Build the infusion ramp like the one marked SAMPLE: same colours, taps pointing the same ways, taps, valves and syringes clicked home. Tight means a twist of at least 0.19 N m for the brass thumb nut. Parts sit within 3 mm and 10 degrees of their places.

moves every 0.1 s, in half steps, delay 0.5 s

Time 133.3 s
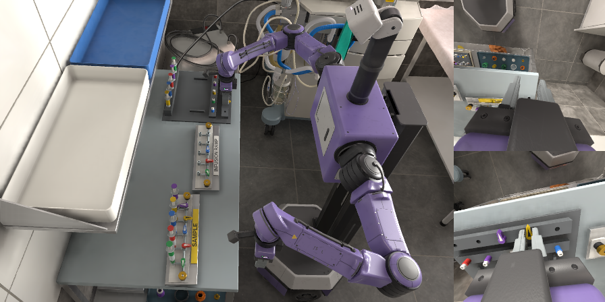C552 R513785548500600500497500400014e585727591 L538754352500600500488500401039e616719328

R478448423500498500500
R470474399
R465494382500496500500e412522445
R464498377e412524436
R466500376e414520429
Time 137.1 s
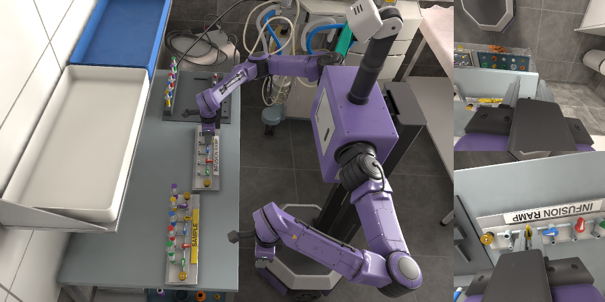C552 R496781486500600500506500400013e547735552 L538754352500600500488500401039e616719328

hold
hold
hold
R501532502
R501518502
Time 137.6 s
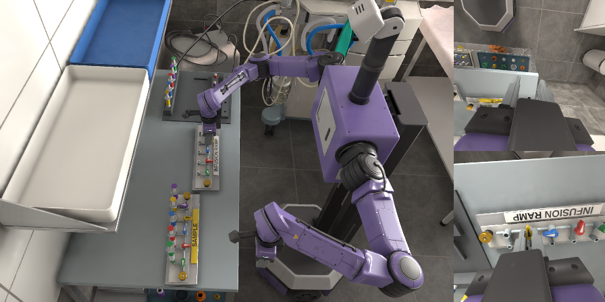C552 R496782486498600499510500400013e547737552 L539753352499600500488500401039e616718328

R501502502
R501500502
R503498500
hold
hold
hold
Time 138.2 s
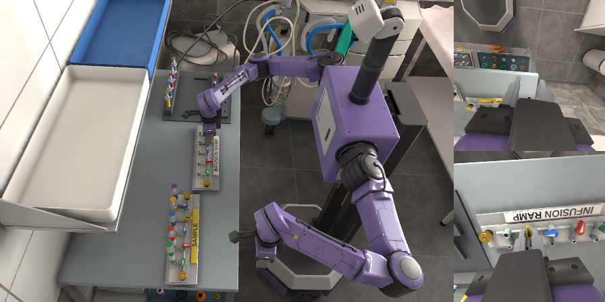C552 R496782486499600500510500401013e547737552 L539754352499600500488500401039e616719328

R503498500502500499510
R503498500502500499509
hold
hold
R498496501500500500506
R501472507e500490506
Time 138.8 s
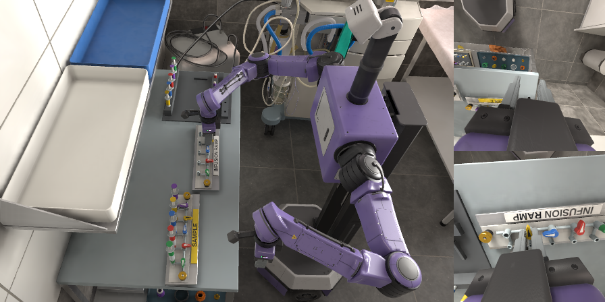C552 R496782486499600500510500400013e547736552 L538754352500600500488500401039e616719328

R504448520e502478517
R513448558500504500500e517478546
R523470596500506500500e540486579
R530494625499506498500e560494599
R531502635499506498500e570494598
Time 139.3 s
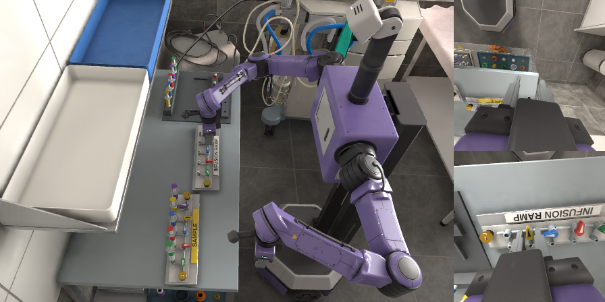C552 R496781486500600500510500400029e547736552 L538754352500600500488500401039e616719328

R531504635499506498500e578494592
R532504634502508499500e581490583
R534504633502506499500e586488576
R532504634502506499500e586484568
R532506634502506499500e588480561
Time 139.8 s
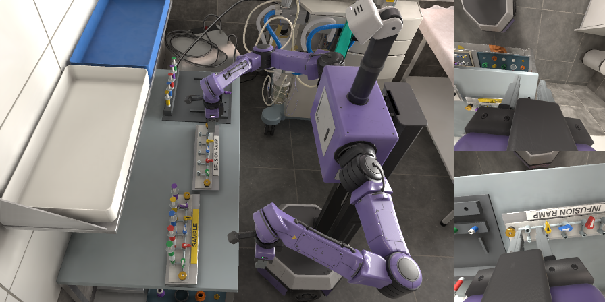C552 R499774500499600500507500400028e552732564 L538754352500600500488500401039e616719328

R531504635502506499500e586474552
R531504632500506500500e589470547
R531506627500506500500e584468538
R525520601500506500500
R517532568
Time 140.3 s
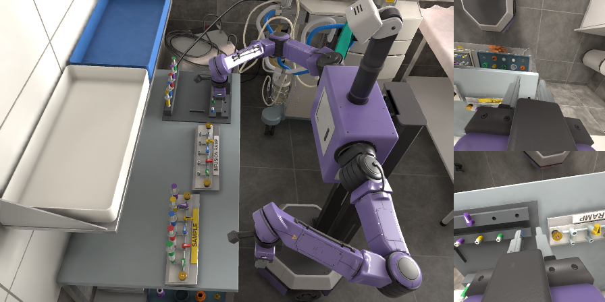C552 R506774530500600500502500400028e571730583 L538754352500600500488500401039e616719328

R506530532
R502518511
hold
hold
hold
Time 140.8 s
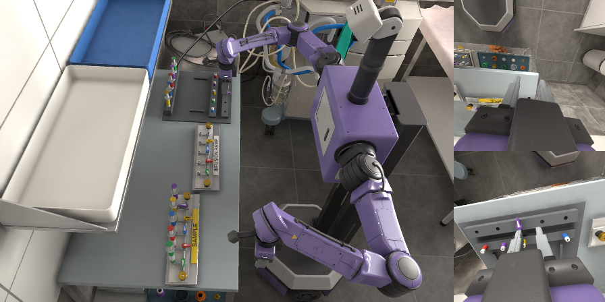C552 R513776558500600500498500400028e589724593 L538753353500600500488500401039e616719328

R502510499
R500520497
R500528497
R499526498
R500518500
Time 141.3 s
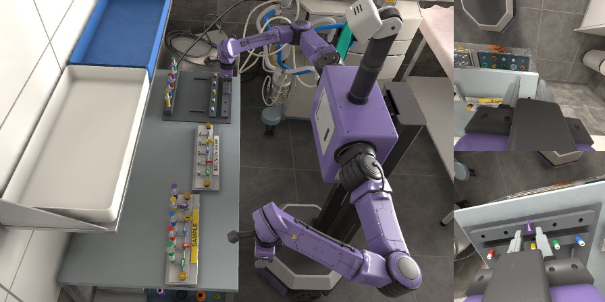C552 R514780562500600500497500400028e592723594 L538754352500600500488500401039e616719328

hold
hold
R500500500500500500483
hold
hold
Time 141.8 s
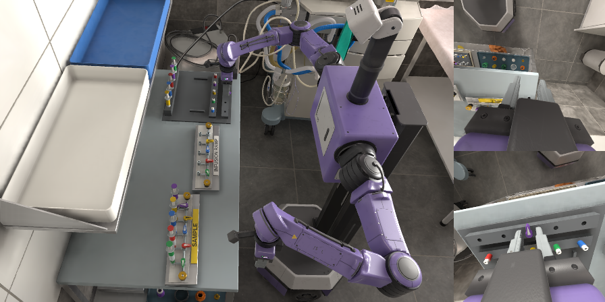C552 R514784562500600500497500400028e591724594 L538754353500600500488500401039e616719328

hold
hold
hold
R500482500
R499462498500502500500
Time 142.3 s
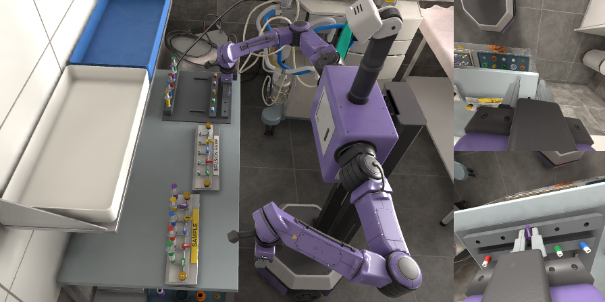C552 R514785562500600500497500400014e591724594 L538754353500600500488500401039e616719328

R496442490500512500500
R495436476500528500500
R489450457500556500500
R484472442502582499500e457512484
R479492431502600499500e452518481
R478498426500606500500e449518478
R478500426500606500500e446510475
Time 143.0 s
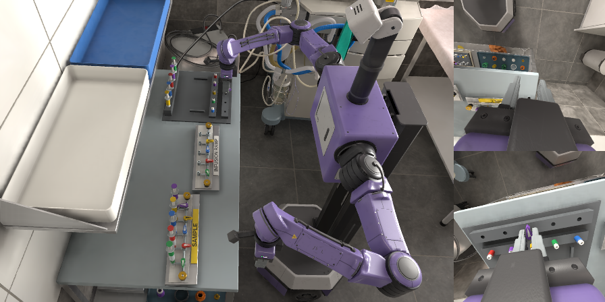C552 R514778561500600500493500400014e591723594 L538753353500600500488500401039e616719328

R479498425500606500500e449506475
R479500425500606500500e447500472
R478500423500606500500e447500470
R477500425500606500500e448498468
R479500425500606500500e448496465
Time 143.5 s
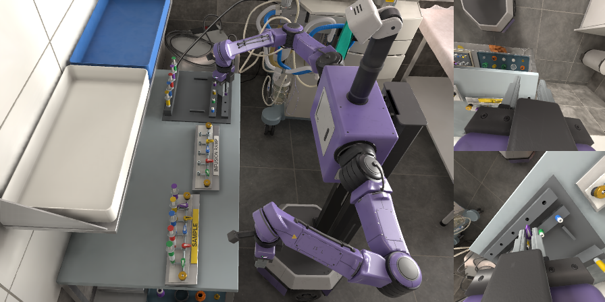C552 R510773547500600500433500426014e583725590 L538754353500600500488500401039e616719328

R479500425500606500500e450494464
R479500425498606501500e450490461
R478500423498608501500e450488458
R477500425500608500500e450484456
R479500425500606500500e451480453
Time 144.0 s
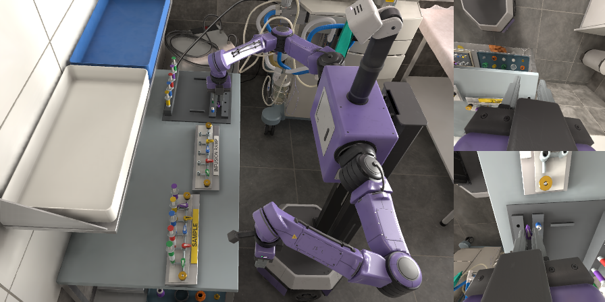C552 R505773530500600500400500498014e571725584 L538754353500600500488500401039e616719328

R478498426500606500500e455482452
R479500428500604500500e458484449
R482504434500598500500e463484452 Le500498500
R486520451498572501500
R492530470500544503500
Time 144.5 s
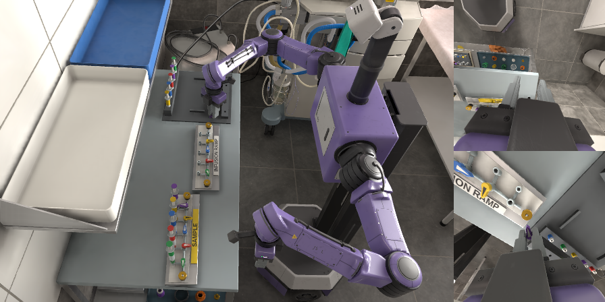C552 R500773513500600500431500572014e559723575 L538754353500600500488500401039e616719328

R497526487
hold
hold
hold
hold
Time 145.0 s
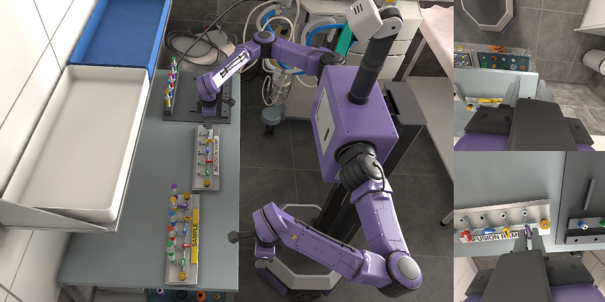C552 R496775499501600500494500600014e550719564 L538754352500600500488500401039e616719328

R499502498499502498500
R497506500
R497510500500504500500
R498514501500502500493
R500520500500500500493
R501524502500500500493
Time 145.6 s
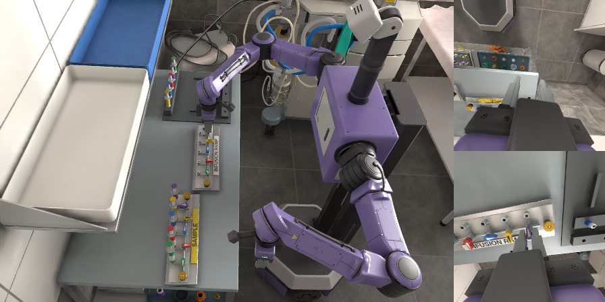C552 R496777498500600500499500600014e549720563 L538754352500600500488500401039e616719328

hold
R497518500
hold
hold
hold
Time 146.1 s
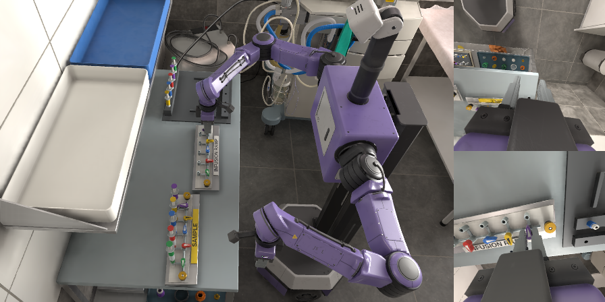C552 R495779498500600500501500600013e549721562 L538753352499600500488500401039e616719328

R500502500500488500500e501508502
R500502500500478500500
R500502500500470500500
R500502500500470500500
hold
